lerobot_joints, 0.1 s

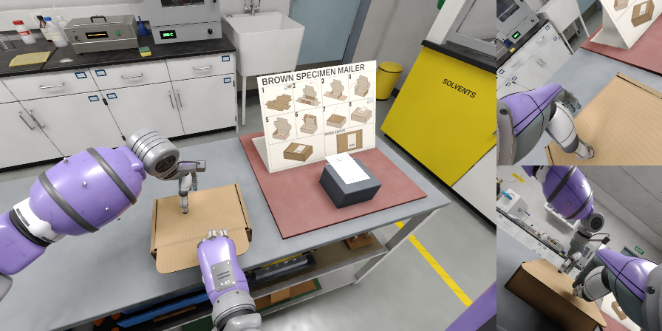R joints 8 19 -56 127 -68 -62 65, 358 -8 107, 66 0 -75, 75 3 66, 0, tips 14 42 124, 21 52 125, 4 51 125, -12 51 121. L joints 79 22 -71 87 44 -77 45, 528 22 77, -23 6 -97, -94 26 24, 75, tips 13 0 124, 21 -90 126, 4 -91 125, -12 -91 121. Torso joints 471. Base. Head -17 46. Camera 144 -24 560, 67 -21 -72, -30 -96 0
{"right_j1.pos": 8.3, "right_j2.pos": 18.6, "right_j3.pos": -56.0, "right_j4.pos": 127.2, "right_j5.pos": -68.5, "right_j6.pos": -61.8, "right_j7.pos": 65.0, "right_grip.pos": 0, "right_thumb_x.pos": 14.3, "right_thumb_y.pos": 42.4, "right_thumb_z.pos": 124.0, "right_index_x.pos": 21.1, "right_index_y.pos": 52.2, "right_index_z.pos": 125.2, "right_middle_x.pos": 4.2, "right_middle_y.pos": 50.6, "right_middle_z.pos": 125.3, "right_ring_x.pos": -12.4, "right_ring_y.pos": 50.5, "right_ring_z.pos": 121.5, "left_j1.pos": 79.1, "left_j2.pos": 22.4, "left_j3.pos": -71.1, "left_j4.pos": 87.4, "left_j5.pos": 44.3, "left_j6.pos": -76.6, "left_j7.pos": 45.2, "left_grip.pos": 78, "left_thumb_x.pos": 13.2, "left_thumb_y.pos": -0.4, "left_thumb_z.pos": 124.0, "left_index_x.pos": 21.2, "left_index_y.pos": -90.3, "left_index_z.pos": 125.6, "left_middle_x.pos": 4.5, "left_middle_y.pos": -90.7, "left_middle_z.pos": 125.0, "left_ring_x.pos": -12.5, "left_ring_y.pos": -91.0, "left_ring_z.pos": 121.4, "t1.pos": 470.5, "forward.pos": 0.0, "left.pos": 0.0, "turn_left.pos": 0.0, "pan.pos": -17.2, "tilt.pos": 45.9}

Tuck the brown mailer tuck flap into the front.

{"right_j1.pos": 7.7, "right_j2.pos": 16.2, "right_j3.pos": -56.0, "right_j4.pos": 125.5, "right_j5.pos": -71.4, "right_j6.pos": -62.0, "right_j7.pos": 67.0, "right_grip.pos": 0, "right_thumb_x.pos": 15.2, "right_thumb_y.pos": 45.9, "right_thumb_z.pos": 122.9, "right_index_x.pos": 20.5, "right_index_y.pos": 48.8, "right_index_z.pos": 124.1, "right_middle_x.pos": 4.3, "right_middle_y.pos": 49.3, "right_middle_z.pos": 124.5, "right_ring_x.pos": -12.3, "right_ring_y.pos": 51.1, "right_ring_z.pos": 121.5, "left_j1.pos": 78.9, "left_j2.pos": 22.4, "left_j3.pos": -71.3, "left_j4.pos": 87.5, "left_j5.pos": 43.7, "left_j6.pos": -76.3, "left_j7.pos": 45.6, "left_grip.pos": 75, "left_thumb_x.pos": 16.6, "left_thumb_y.pos": -4.1, "left_thumb_z.pos": 124.3, "left_index_x.pos": 21.2, "left_index_y.pos": -90.2, "left_index_z.pos": 125.5, "left_middle_x.pos": 4.5, "left_middle_y.pos": -90.9, "left_middle_z.pos": 125.0, "left_ring_x.pos": -12.5, "left_ring_y.pos": -91.1, "left_ring_z.pos": 121.4, "t1.pos": 470.3, "forward.pos": 0.0, "left.pos": 0.0, "turn_left.pos": 0.0, "pan.pos": -17.2, "tilt.pos": 45.8}
